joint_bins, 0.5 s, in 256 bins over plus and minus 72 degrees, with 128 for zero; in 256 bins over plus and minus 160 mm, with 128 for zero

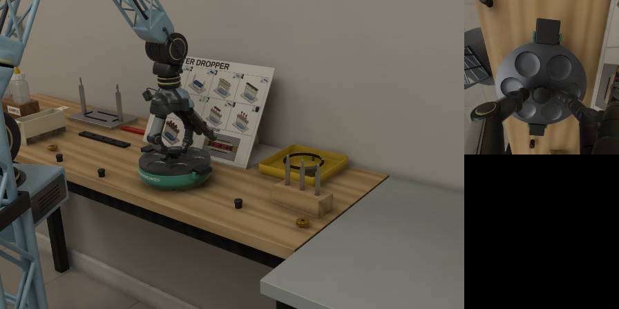R joints 32 21 2 125 -2 34 1, 503 -258 87, 0 0 -100, 87 -50 0, 47, tips 0 -36 176, 30 124 157, 0 34 178, -30 120 161. Torso joints 489. Camera -886 -757 636, 91 22 -36, 22 -97 -3

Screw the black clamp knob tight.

147 129 149 128 115 129 48 77 128 128 128 128 128 128 128 128 128 128 128 128 128
